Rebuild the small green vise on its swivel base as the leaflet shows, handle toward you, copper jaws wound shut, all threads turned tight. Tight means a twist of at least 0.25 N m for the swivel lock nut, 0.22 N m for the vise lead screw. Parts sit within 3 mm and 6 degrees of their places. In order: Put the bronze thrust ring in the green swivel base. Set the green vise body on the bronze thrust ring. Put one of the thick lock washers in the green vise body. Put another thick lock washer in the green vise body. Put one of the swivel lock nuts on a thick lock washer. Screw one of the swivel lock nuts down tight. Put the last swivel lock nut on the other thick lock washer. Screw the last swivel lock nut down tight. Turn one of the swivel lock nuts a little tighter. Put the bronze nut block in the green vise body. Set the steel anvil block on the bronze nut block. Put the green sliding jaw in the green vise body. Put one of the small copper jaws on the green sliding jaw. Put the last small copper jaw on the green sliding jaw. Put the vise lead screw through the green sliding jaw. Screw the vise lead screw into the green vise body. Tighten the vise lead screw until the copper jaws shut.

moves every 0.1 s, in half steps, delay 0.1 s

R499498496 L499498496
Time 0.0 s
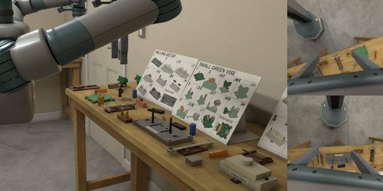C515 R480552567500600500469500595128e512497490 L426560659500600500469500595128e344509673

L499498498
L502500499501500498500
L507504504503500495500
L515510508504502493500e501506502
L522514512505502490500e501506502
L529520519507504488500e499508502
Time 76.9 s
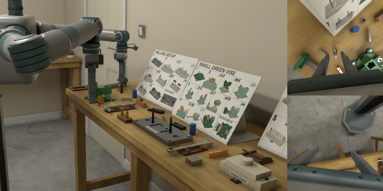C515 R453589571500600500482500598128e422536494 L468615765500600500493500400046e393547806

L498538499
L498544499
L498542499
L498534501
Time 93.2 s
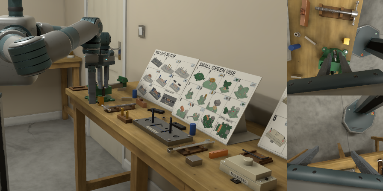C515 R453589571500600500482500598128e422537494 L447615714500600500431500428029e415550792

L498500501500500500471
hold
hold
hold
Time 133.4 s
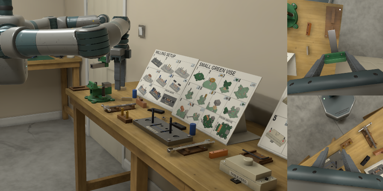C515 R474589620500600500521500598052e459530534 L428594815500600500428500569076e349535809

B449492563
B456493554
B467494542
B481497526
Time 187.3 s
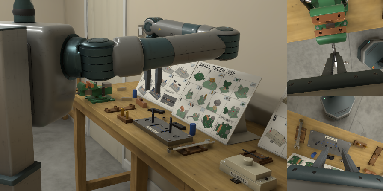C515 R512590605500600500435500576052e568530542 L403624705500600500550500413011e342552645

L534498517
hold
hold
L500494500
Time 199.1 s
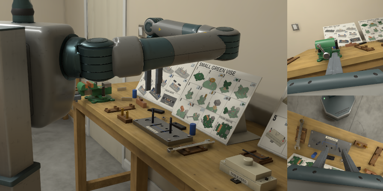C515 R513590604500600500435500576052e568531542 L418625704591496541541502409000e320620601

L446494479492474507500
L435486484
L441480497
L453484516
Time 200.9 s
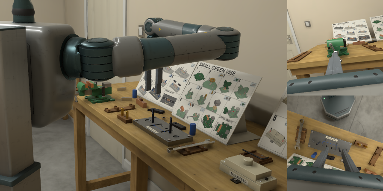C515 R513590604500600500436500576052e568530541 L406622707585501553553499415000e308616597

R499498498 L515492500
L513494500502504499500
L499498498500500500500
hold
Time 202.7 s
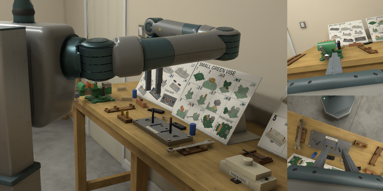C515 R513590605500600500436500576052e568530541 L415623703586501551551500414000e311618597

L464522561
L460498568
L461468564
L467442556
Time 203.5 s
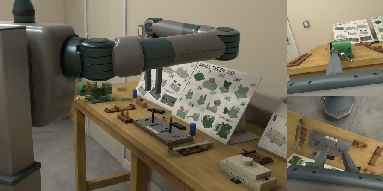C515 R512590605500600500436500576052e568530541 L409619716586501551551500414000e314613604

L544492431
L541522434
L534552446
L523570464
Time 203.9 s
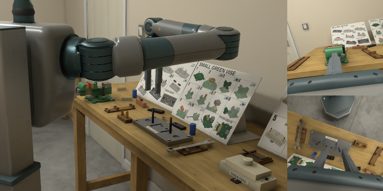C515 R512590605500600500436500576052e568530541 L414614707586501552552500414000e308612602

L511560480
hold
hold
L499510498498500501500
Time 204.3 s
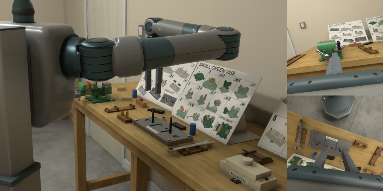C515 R513590604500600500436500576052e568530541 L417623703586500551551500414000e313619596

hold
hold
L486528523
L473548548
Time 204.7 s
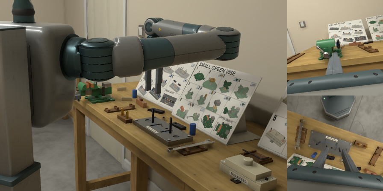C515 R513590604500600500436500576052e568530541 L417624703586500551551500414000e313619596

L457538573
L452502583
L459456571
L470416547
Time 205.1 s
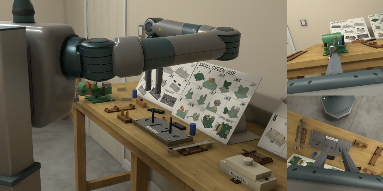C515 R513590604500600500436500576052e568530541 L413629711586500550550500414000e320620600

L497402503
L522408460
L541444429
L551494414
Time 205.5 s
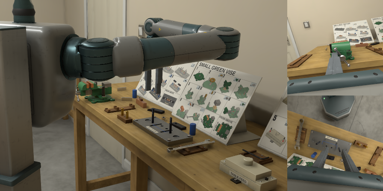C515 R512590605500600500436500576052e568530541 L410616715586501551551500414000e313613605

L545546426
L534580446
L506596492
L481594535498504501500
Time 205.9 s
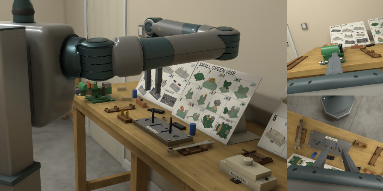C515 R512589604500600500436500576052e568530541 L417618705585500552552500415000e311616599

L462560568
L452510583
L459458571
L472418546
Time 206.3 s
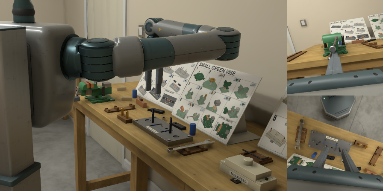C515 R513590604500600500436500576052e568530541 L413628712587500550550500413000e321620600

L498404501
L523410460e439462506
L543448427e449484484
L551494414e472508469
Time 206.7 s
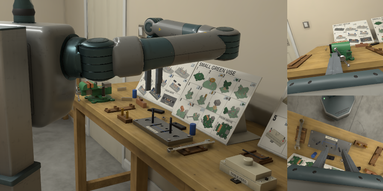C515 R512590605500600500436500576052e568530541 L411616716586501551551500414000e315613605

L545546426e508540458
L533580449e541558456
L505596494e565558472
L479592535
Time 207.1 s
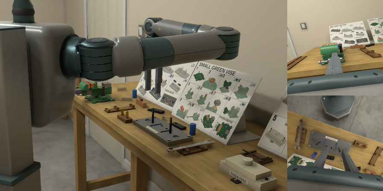C515 R512589604500600500436500576052e568530541 L418618705586500552552500414000e312616600

L460560568
L452508583
L459458571
L472416546
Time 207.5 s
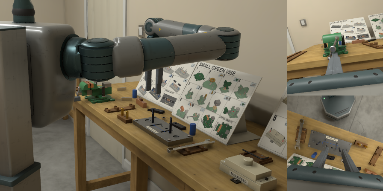C515 R513590604500600500436500576052e568530541 L414629712587500550550500413000e322620601

L498404501
L522410460
L537442437
L540480432
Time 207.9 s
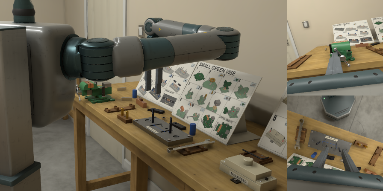C515 R512590605500600500436500576052e568530541 L412616716586501551551500414000e315613606

L532500447
hold
hold
hold
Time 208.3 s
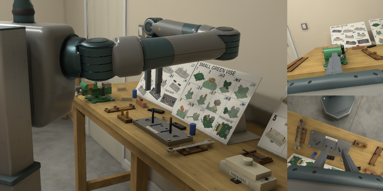C515 R512590605500600500436500576052e568530541 L417614708586501551551500414000e311613603

hold
hold
L507512488
L511520480
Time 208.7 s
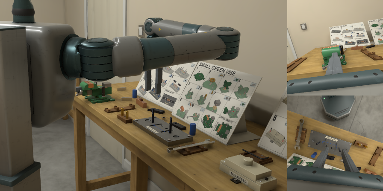C515 R512590605500600500436500576052e568530541 L417614707586500551551500414000e311613602

L514530477
L513534480
L508536485
L505538490
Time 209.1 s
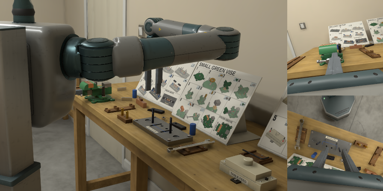C515 R513590604500600500436500576052e568530541 L419618705586500551551500414000e312616600

L501542496
L498542501
hold
L498522501
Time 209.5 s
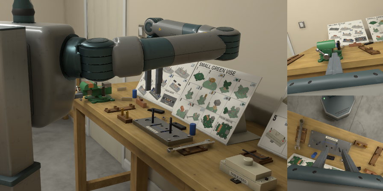C515 R513590604500600500436500576052e568530541 L419622704586500550550500414000e316620598

hold
hold
hold
hold
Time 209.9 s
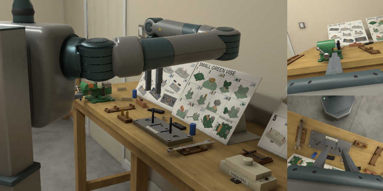C515 R513590604500600500436500576052e568530541 L419623704586499550550500414000e317621597

L496520501
L497524503
L495526506
L493526506
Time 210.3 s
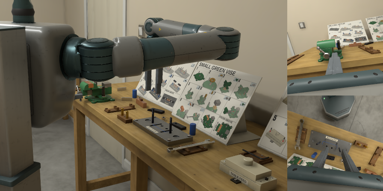C515 R513590604500600500436500576052e568530541 L419623704586499550550500414000e318621597

L494528508
L494528508
L494528508
hold
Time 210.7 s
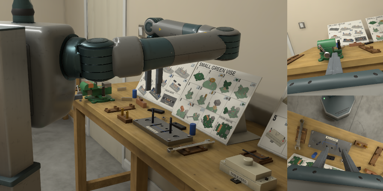C515 R513590604500600500436500576052e568530541 L419624705587498550550501413000e319621597

hold
hold
hold
L499510496
L499500490
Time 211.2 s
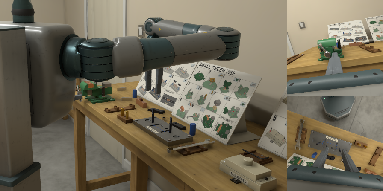C515 R513590604500600500436500576052e568531541 L419624705587498550550500413000e320622597

L485492479
L466482469499500502540
L436468452500500500540
L407462446500498500533
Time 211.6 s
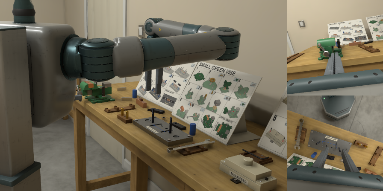C515 R513590605500600500436500576052e568530541 L418624703587500550550499413018e315620596

L390454447
L402452444
L423456452
L445464464
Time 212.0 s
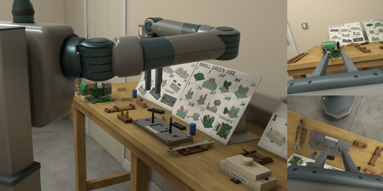C515 R512589605500600500435500576052e568530541 L403618695586501551551499414051e299615588

L468476478
hold
hold
L499498496
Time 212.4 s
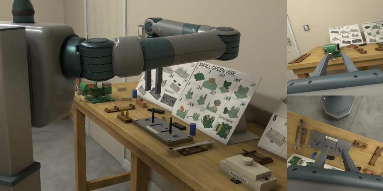C515 R513590604500600500436500576052e568530541 L396613690586501551551499414051e292612584

hold
hold
hold
hold
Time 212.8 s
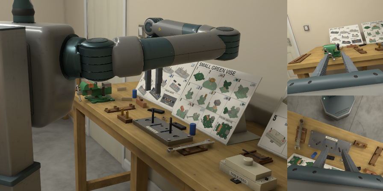C515 R512590604500600500436500576052e568530541 L396613690586500551551499414051e292612584

hold
hold
hold
hold
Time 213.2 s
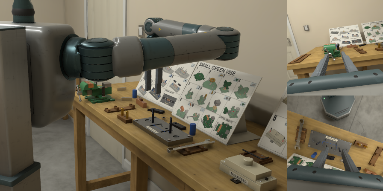C515 R512590604500600500436500576052e568530541 L396613690586500551551499414051e292612584

done
